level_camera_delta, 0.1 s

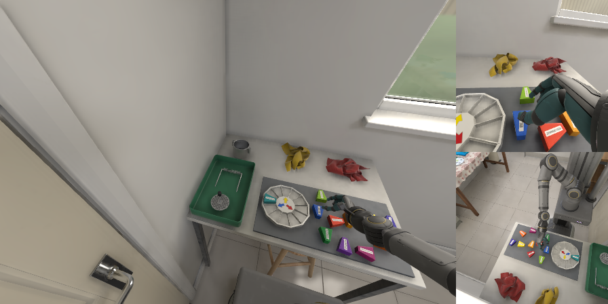R 390 620 363, -45 78 44, 70 0 72, 22, tips 13 16 105, 13 64 105, 5 37 62. Base. Camera 704, 0 69 73, 100 0 0

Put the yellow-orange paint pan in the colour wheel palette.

R508498497500498500510t500492500i500508500m500500500 B500500500
